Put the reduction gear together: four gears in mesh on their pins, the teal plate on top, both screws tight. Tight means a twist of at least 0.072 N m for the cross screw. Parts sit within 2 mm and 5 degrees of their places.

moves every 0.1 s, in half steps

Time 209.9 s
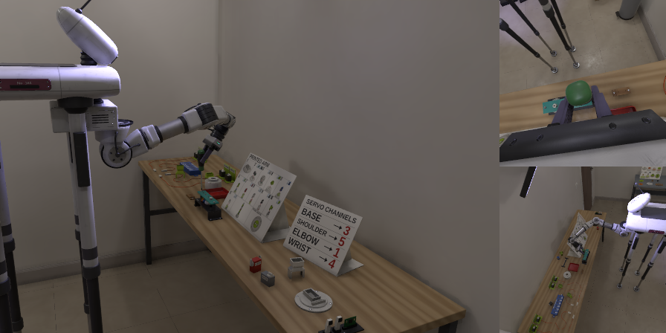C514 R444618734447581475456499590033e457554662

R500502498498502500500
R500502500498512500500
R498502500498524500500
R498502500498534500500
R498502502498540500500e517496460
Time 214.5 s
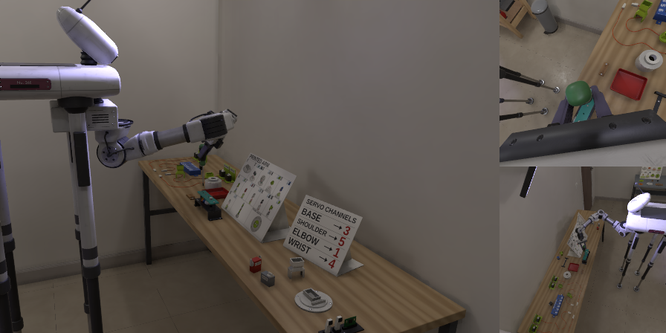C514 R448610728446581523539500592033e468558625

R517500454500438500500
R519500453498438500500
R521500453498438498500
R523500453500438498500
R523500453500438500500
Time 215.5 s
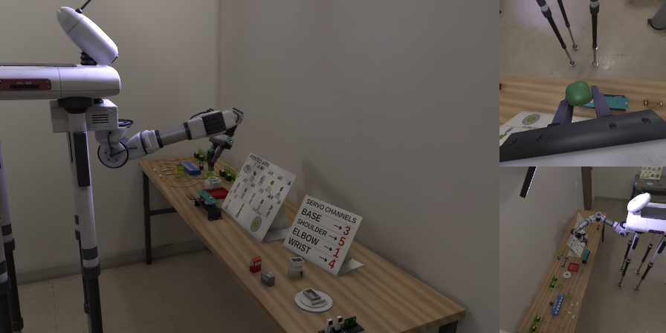C514 R459610702458581460431499572033e467556638

R522502465498450500500e489470505
R517510476498466500500e493480505
R509518487500480500500e498496500
R503526494
R502524498500498500500
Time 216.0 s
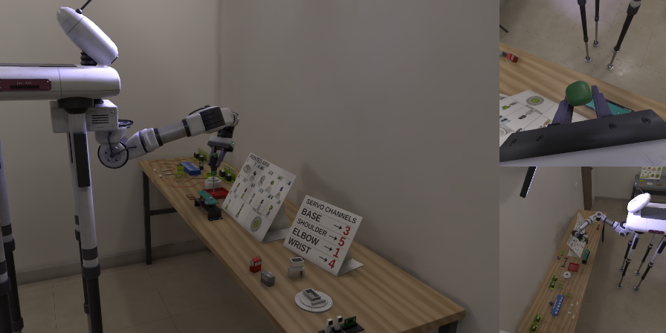C514 R463613696470581449413500550033e465554638

R500516500
hold
hold
hold
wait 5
R498506500500498498500
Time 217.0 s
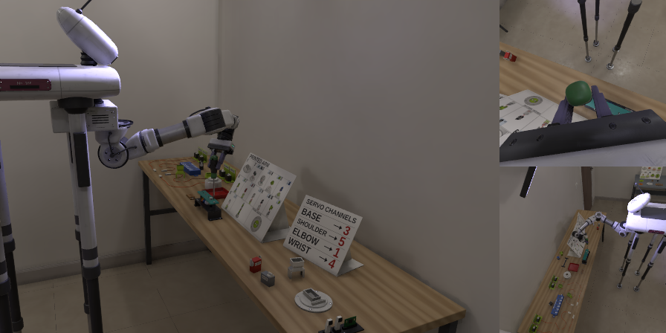C514 R463616696471581449413500550033e466555638

R498512500
R498514498
R500512498502500500500
R500510500
R500512502
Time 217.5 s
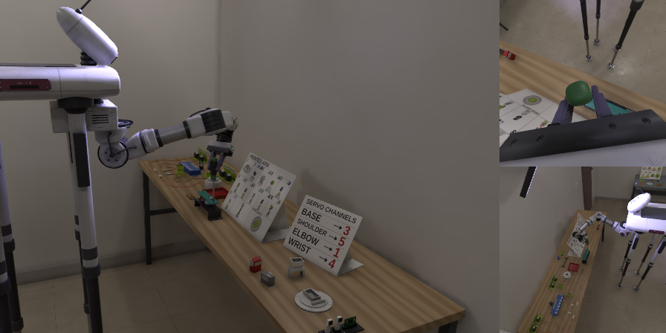C514 R463618696472581449413500549033e466555638

hold
hold
R500514500
hold
R500514500502502500500
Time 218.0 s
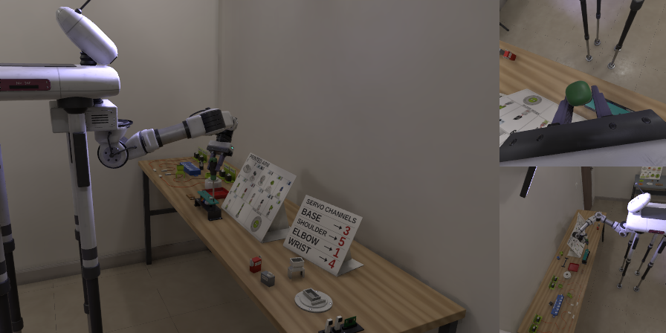C514 R462618696472581449413501549033e466556639

R500512500502512500500
R500512500502526500500
R498512502502536500500
R498510502500540500500
R498510502500542500500
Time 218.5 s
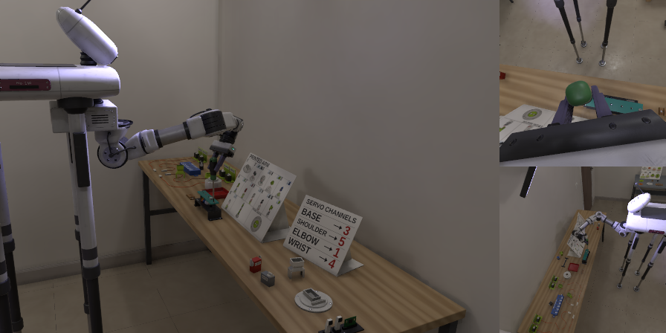C514 R462618697459581458429501571033e467556635

R498508502502544500500
R498508502502544500500
R498508502500544500500
R498506504500544498500
R498506502500542498500
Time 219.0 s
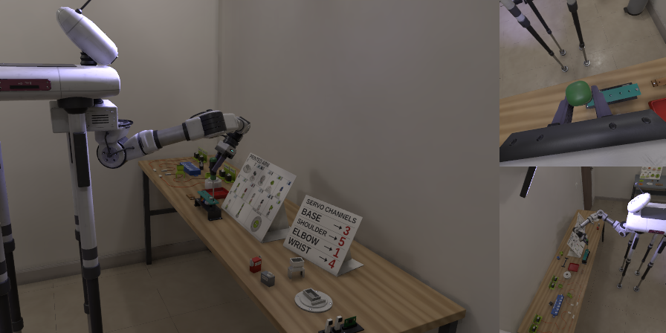C514 R461618697446581478463501593033e468555626

R500506502500534500500
R500504502500526500500
hold
R500504500
R500504500500502500500
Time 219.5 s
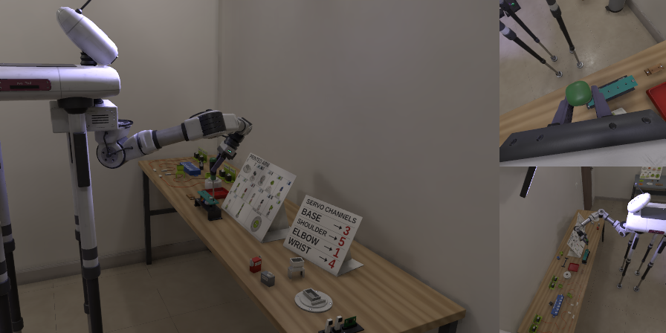C514 R461618698443581486477501597033e468555621

hold
R500504500500502500500
R500504500500512500500
R500504502500526500500
R500504502500536500500
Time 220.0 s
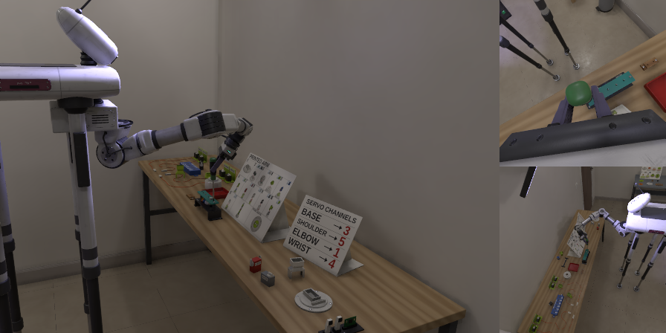C514 R461618698442581494491500600033e467554618

R500504504500540500500
R500504504500542500500
R500504504500542500500e498510452
R500504502500536500500
R500502500500526502500
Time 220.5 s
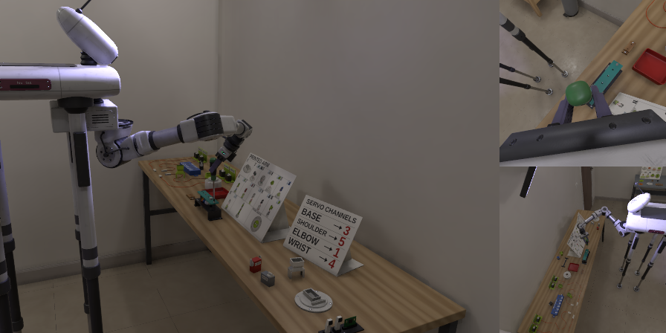C514 R462618699444582514524500597033e466554607

R498500500498514502500
hold
hold
hold
R500502500498512502500
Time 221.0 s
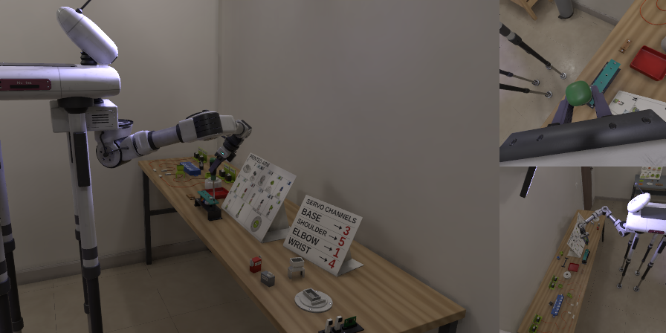C514 R462618699445582518531500595033e466553605

R500502502498526502500
R500502500500536502500e489496461
R500502502498540500500e490508453
R500500502498542502500
R500500502498540502500
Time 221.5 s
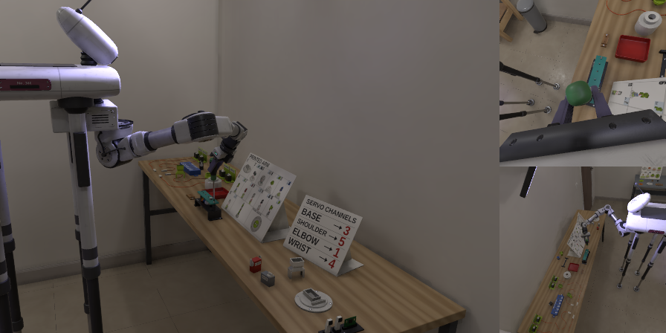C514 R462618700455581537562499578033e463552595

R500500502498534502500e489496471
R500500500498524502500e497514476
R500500500498512502500
R500500500498504502500
hold
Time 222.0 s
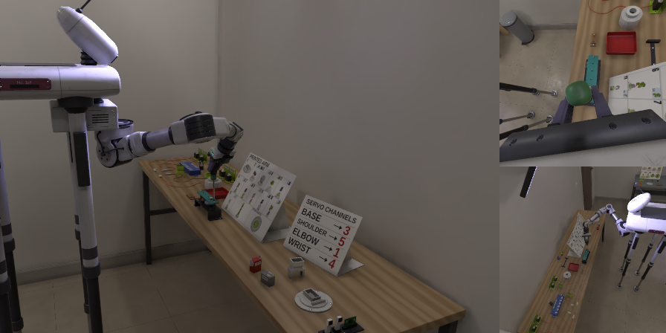C514 R462618700461581543573500568033e461552590

hold
R500502500498512502500
R500502500498526502500e492500481
R500502500498536500500e487498471
R502500500498540502500e485494474
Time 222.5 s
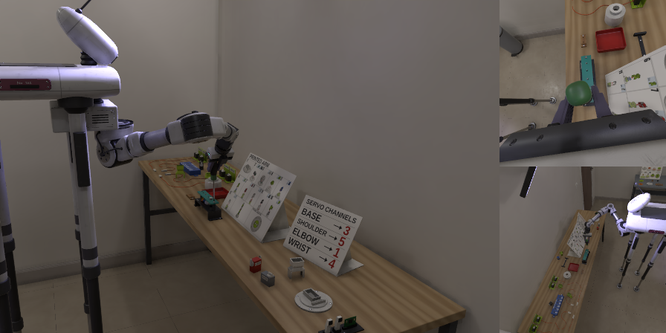C514 R463618700469581549584499554033e459552586

R502500500498542502500e483486478
R502500500498540502500
R500500500498534502500
R500500500498524502500e488474499
R500500500498512502500
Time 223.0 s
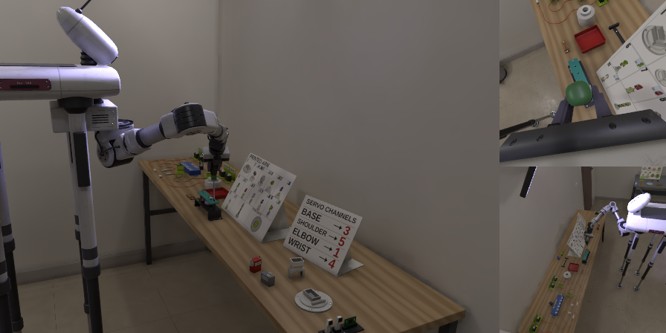C514 R463618700487581557597499523033e454544582

R500500500498504502500
hold
hold
R498488498498494502500
R498474498498488502500
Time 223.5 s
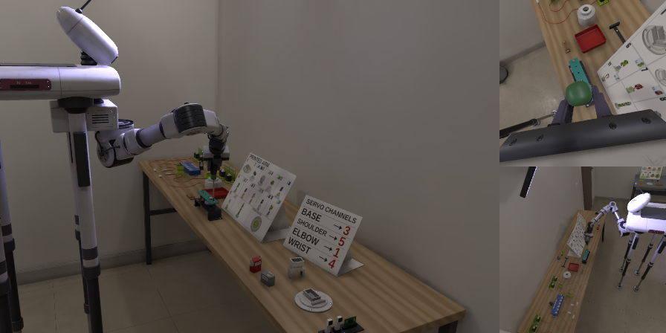C514 R463617700485581556597501525033e454544582

R500462500500488500500
R498460500500486500500
R496472500500470500500e518538502
R496488500500454500500
R496500500500444502500
